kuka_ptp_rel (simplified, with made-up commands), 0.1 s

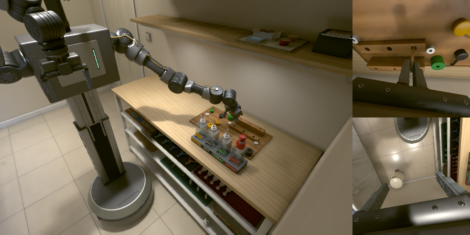R joints 153 13 -121 124 -42 43 -158, 373 -103 510, 0 0 -100, 0 100 0, 110. L joints 40 30 8 40 6 -69 43, 594 693 86, 13 41 -90, -95 30 0, 7. Torso joints 929. Base. Camera 1040 -193 819, -60 51 -61, 66 75 -2

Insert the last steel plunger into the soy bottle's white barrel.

R: PTP_REL {A1 0.02, A2 0.02, A3 0.02, A4 0.05, A5 0.01, A6 -0.01, A7 0.04}
L: PTP_REL {A1 -0.35, A2 0.08, A3 0.20, A4 1.48, A5 0.05, A6 -1.18, A7 -0.17}
L: GRIP(0.0)
